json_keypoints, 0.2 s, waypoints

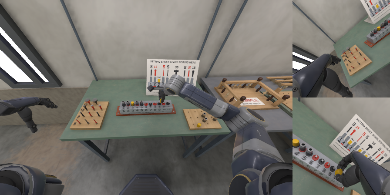R 553 -102 147, -1 0 -100, 100 4 -1, 13, tips 15 30 124, 24 57 125, 7 58 125, -10 43 56, -22 42 51. L 349 438 254, 0 0 -100, -100 0 0, 96, tips 15 12 123, 21 -106 124, 4 -106 125, -13 -107 122, -28 -104 102. Base. Head 0 46. Camera 114 1 615, 70 0 -72, 0 -100 0
{"right": {"points": [553.3, -102.9, 267.1, 536.2, -103.1, 147.2, 569.0, -101.8, 147.0], "thumb": [15.0, 29.9, 123.8], "index": [23.9, 57.1, 125.1], "middle": [6.5, 58.3, 125.1], "ring": [-10.0, 43.1, 55.8], "little": [-21.9, 41.7, 50.6]}, "left": {"points": [349.4, 438.2, 374.3, 291.1, 438.3, 254.5, 407.1, 438.3, 254.2], "thumb": [15.0, 12.0, 123.1], "index": [21.1, -105.7, 124.2], "middle": [4.0, -106.2, 125.3], "ring": [-12.6, -106.9, 121.5], "little": [-28.1, -104.4, 102.2]}, "base": [0.0, 0.0, 0.000], "head": [-0.003, 0.798]}

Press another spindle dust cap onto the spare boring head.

{"right": {"points": [562.3, -53.6, 266.1, 551.9, -53.4, 146.2, 571.8, -52.6, 146.1], "thumb": [16.0, 45.2, 119.3], "index": [22.4, 50.2, 122.6], "middle": [5.7, 51.0, 122.1], "ring": [-10.0, 42.6, 55.8], "little": [-21.3, 41.3, 51.2]}, "left": {"points": [349.4, 438.4, 374.3, 291.1, 438.5, 254.5, 407.1, 438.5, 254.2]}, "head": [-0.004, 0.799]}
